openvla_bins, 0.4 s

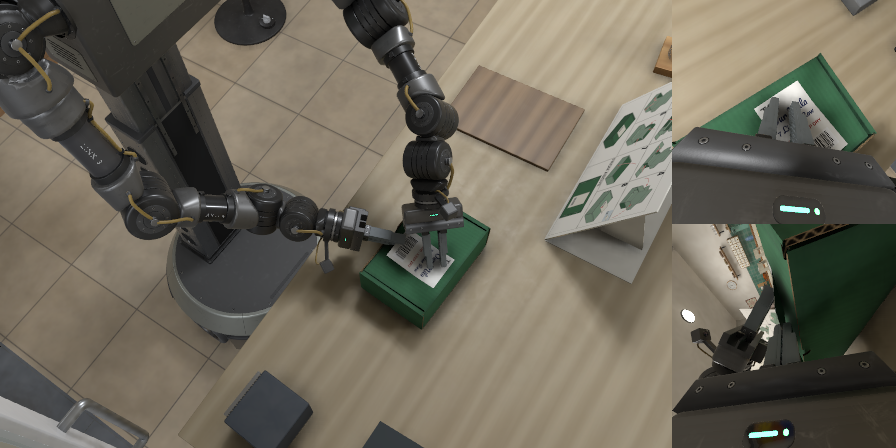R 128 32 1305, 98 21 -2, -6 38 92, 0. L 198 73 1274, 13 92 36, -99 13 2, 16. Base. Camera 1265, -8 -47 -88

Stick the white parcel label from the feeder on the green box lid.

127 125 124 127 128 128 26 128 130 132 128 128 128 37 128 128 128
